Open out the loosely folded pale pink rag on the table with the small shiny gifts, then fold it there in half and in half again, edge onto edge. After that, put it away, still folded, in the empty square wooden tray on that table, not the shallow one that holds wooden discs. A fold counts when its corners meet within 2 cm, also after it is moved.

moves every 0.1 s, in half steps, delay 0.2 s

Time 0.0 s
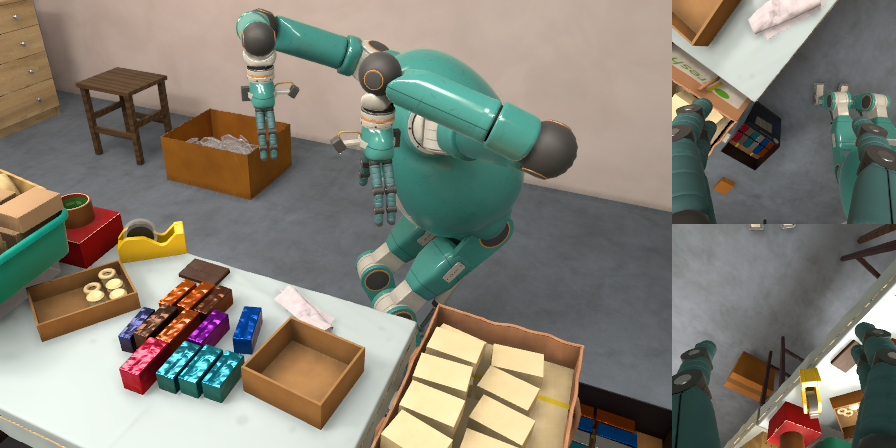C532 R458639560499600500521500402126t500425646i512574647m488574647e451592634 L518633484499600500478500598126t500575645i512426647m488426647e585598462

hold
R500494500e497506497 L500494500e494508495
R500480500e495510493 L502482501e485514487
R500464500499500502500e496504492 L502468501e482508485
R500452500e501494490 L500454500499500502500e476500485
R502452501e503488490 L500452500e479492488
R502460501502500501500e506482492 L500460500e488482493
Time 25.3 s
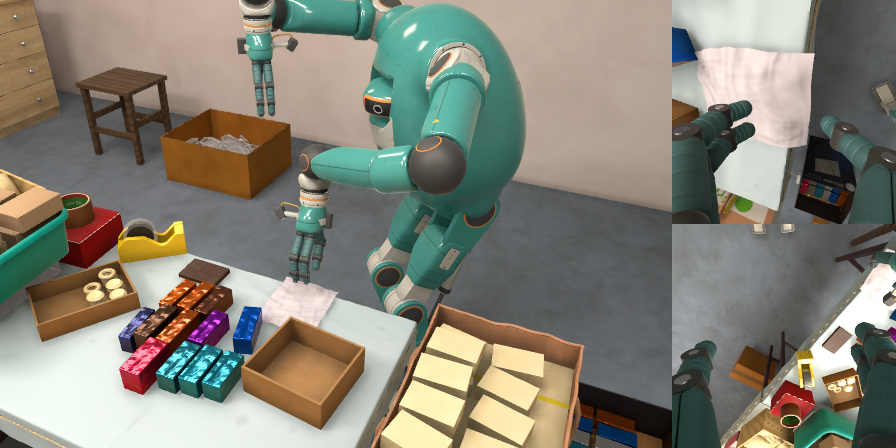C532 R458613560499600500521500402126t500425646i512574647m488574647e458581630 L487684498489594468533534588059t500542645i512466647m488467646e537610461

L502546504462500515500t500496499i500507499m500506499e455566538
L498532496470502511500t500499500i500501500m500500501e464536527
L495516488482502506500t500495500i500502500m500501500e478508513
L491504480492500504500t500497500i500499500m500499500e490488502
L494504479496500502500t500499500i500502500m500502500e495484496
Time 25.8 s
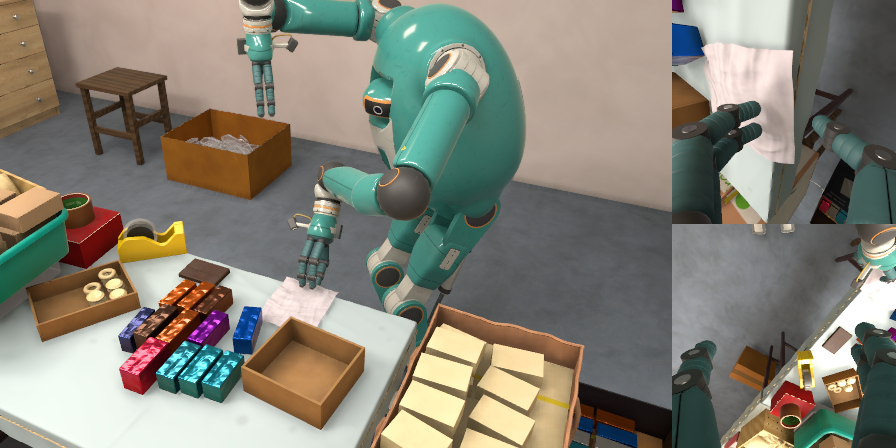C532 R458613560499600500521500402126t500425646i512574647m488574647e458581630 L487693498478577441526563573048t500535645i512470647m488471647e528622469

L496498489t500496499i500505499m500505499e493484496
L500494503t500493500i500507500m500507500e489488501
L504494508t500489500i500505500m500505500e487490503
L504494508t500490501i500504501m500504501e487492503
Lt500496500i500505500m500504500e493494502
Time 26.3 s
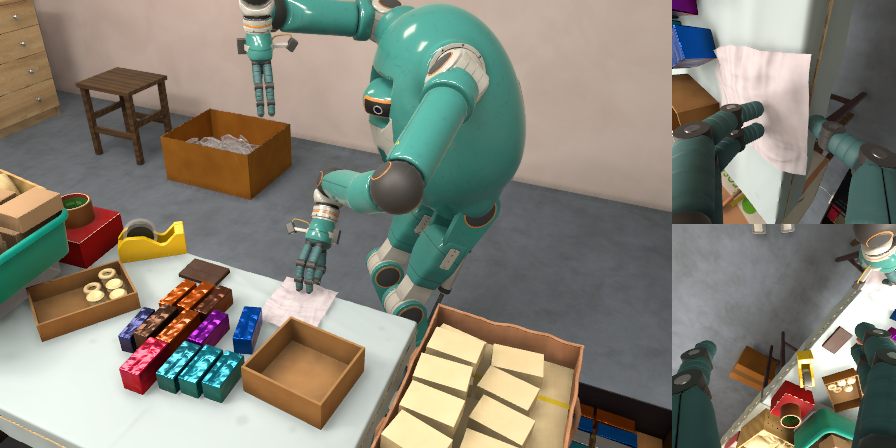C532 R458613560499600500521500402126t500425646i512574647m488574647e458581630 L486693496477575438526566571036t500528645i512475646m488476646e525619468

Li500501500m500501500
Lt500496499i500504499m500504499
Lt500498500i500501500m500501500
Lt500496499i500504499m500503499
Lt500493498i500506499m500505499
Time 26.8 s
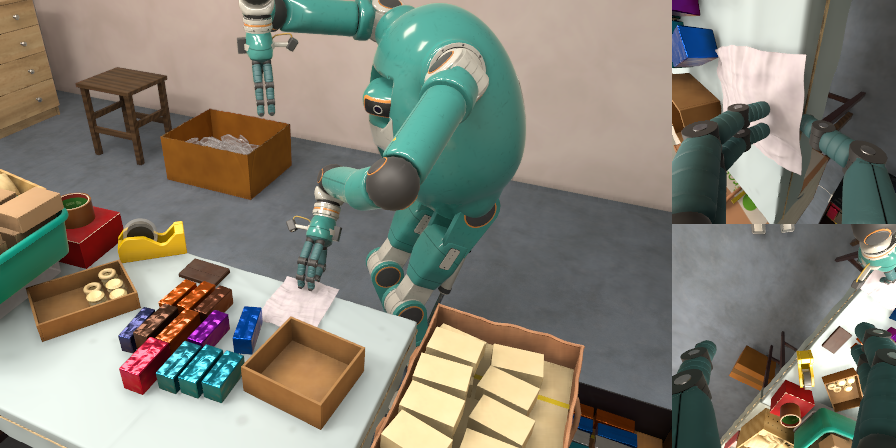C532 R458613560499600500521500402126t500425646i512574647m488574647e458582630 L486693496477575438526566571023t500520645i512480646m488480646e524618469

L500498503t500497500i500504500m500504500
L501496506t500498501i500503501m500503501
L502496507t500499502i500503501m500503501e487490503
L501496506t500497501i500504500m500504500e483486504
L500498503t500496500i500505500m500505500e487488503
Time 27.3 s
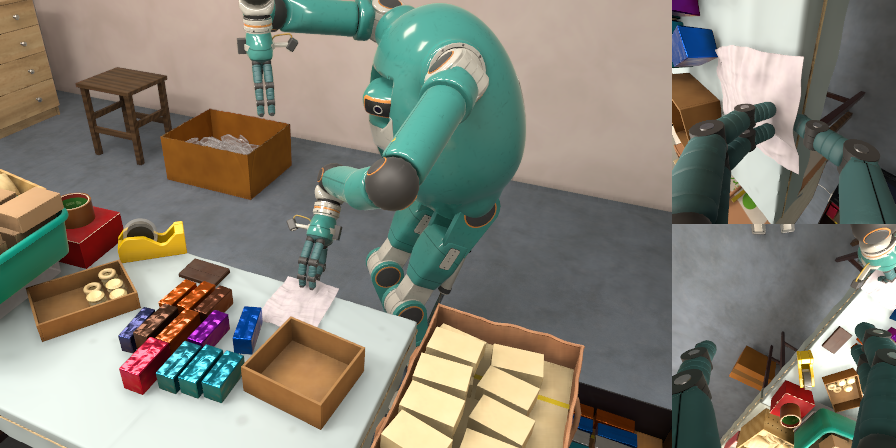C532 R458613560499600500521500402126t500425646i512574647m488574647e458582630 L487692497477575438526566571013t500515645i512485647m488485647e523617469

L502500501501500498500t500495500i500505500m500505500e496494502
L501498498t500495500i500505500m500505500
L498490496505500497500t500495500i500505500m500505500
L496482492514500493500t500495500i500505500m500505500
L494466485526500491500t500495500i500505500m500505500
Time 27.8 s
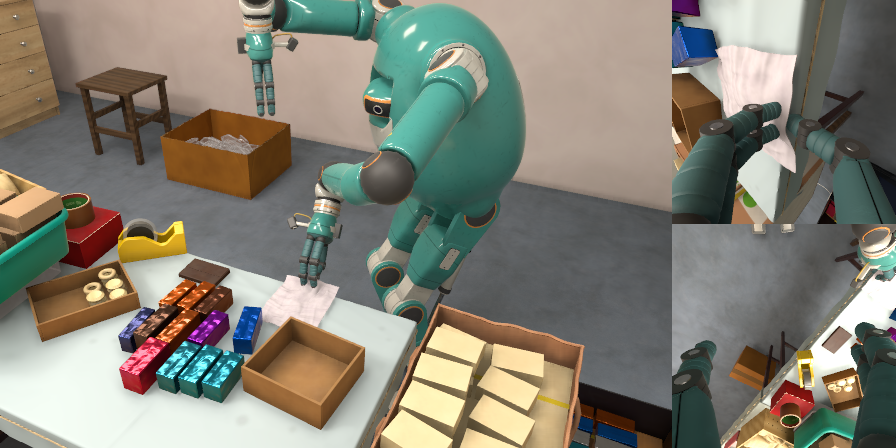C532 R458613560499600500521500402126t500425646i512574647m488574647e458581630 L487691497478576439526565572001t500509646i512492647m488491647e522615469

L494456479536500488500t500495500i500506500m500505500
L492456475540498486500t500495499m500506499
L492464475541498485500t500495498i500505498m500504498
L491472474542500483500t500491496i500508496m500507497
L489476473542500483500
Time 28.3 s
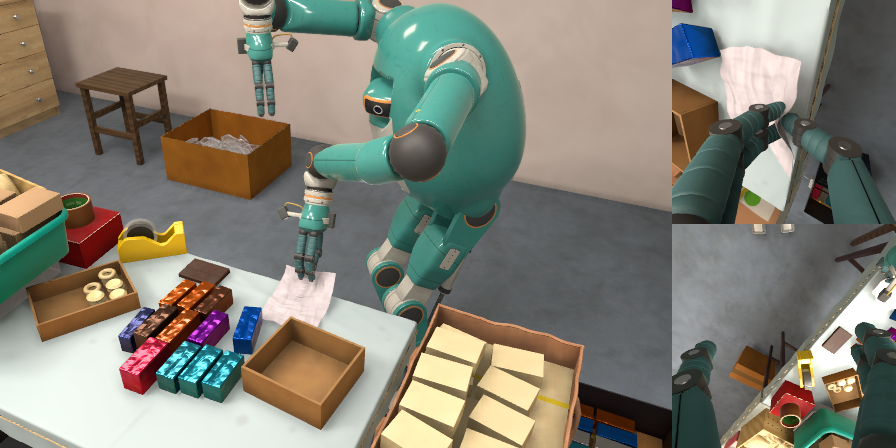C532 R458613560499600500521500402126t500425646i512574647m488574647e458581630 L485681493489594467532535588000t500507647i512495648m488495648e536596460

L490480468544500485500
L490488465544500485500
L488494464541500485500
L488500461538500485500
L486504454540500486500
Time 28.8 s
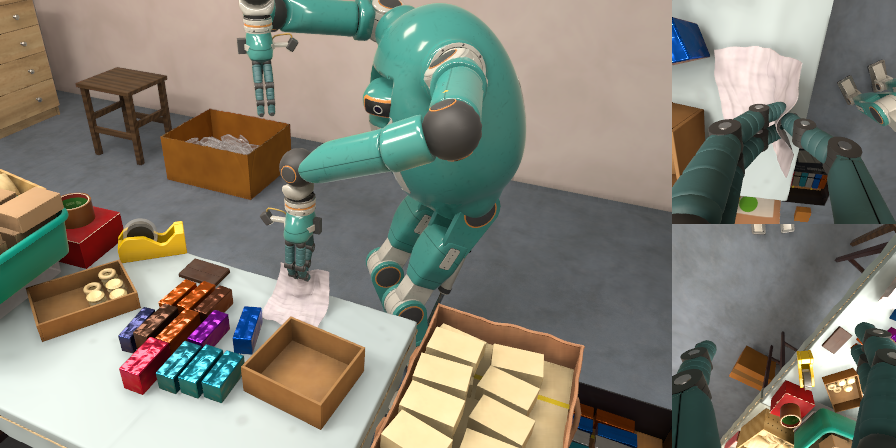C532 R458613560499600500521500402126t500425646i512574647m488574647e458581630 L482677486501600502534497594000t500506647i512495648m488495647e544588458

L486508454537500487500
L487508463529500490500
L491504474518500494500
L497502487508500496500
hold
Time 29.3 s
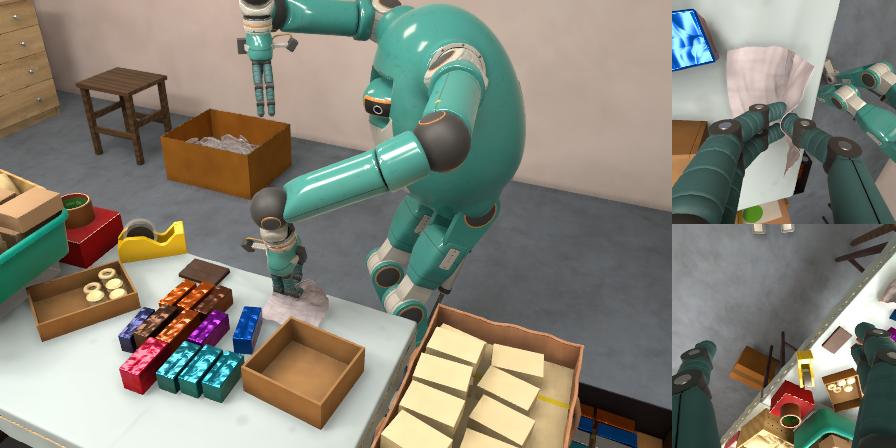C532 R458613560499600500521500402126t500425646i512574647m488574647e458581630 L478678475512593534532463587000t500506647i512495648m488495647e540594459

L500500500
hold
hold
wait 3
L498512499499500502500
L500526497495500503500
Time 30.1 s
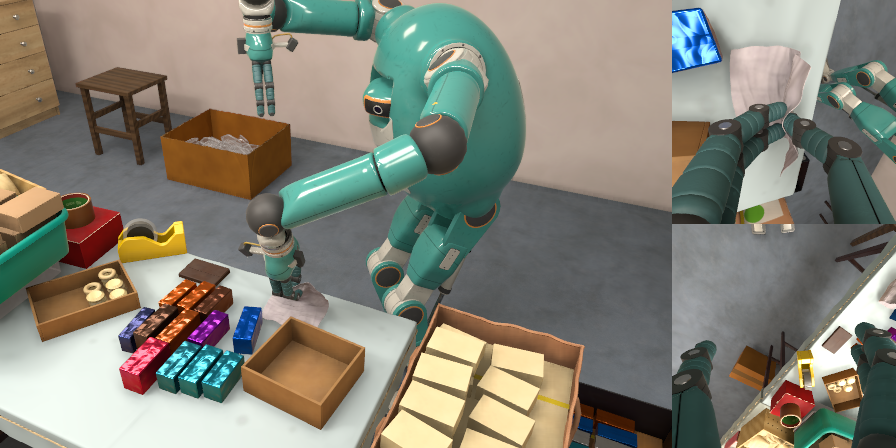C532 R458613560499600500521500402126t500425646i512574647m488574647e458581630 L478678475513593535532462587000t500506647i512495648m488495647e540595459

L500540497489500504500
L500546497483500504500
L500546497481502507500
L498536496478502508500i500507497
L498520493474500509500t500495497i500504498m500503498
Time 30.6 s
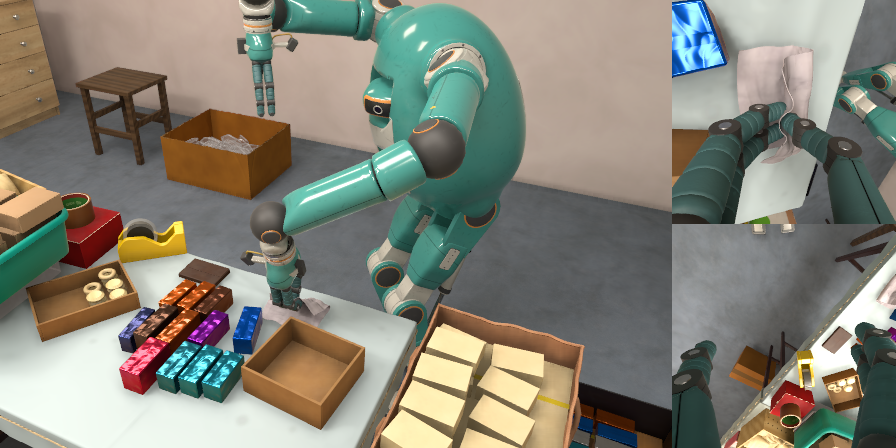C532 R458613560499600500521500402126t500425646i512574647m488574647e458581630 L478686474511595528532470590000t500506647i512495648m488495647e539597459

L496506492470500511500t500498498i500501498m500501498
L496498492466500513500t500509499i500490499m500491499
L496496492463500513500t500502499i500497499m500498499
L498494493470500511500t500510500i500489500m500490500e500484500
L497492495481500507500t500504500i500496500m500496500
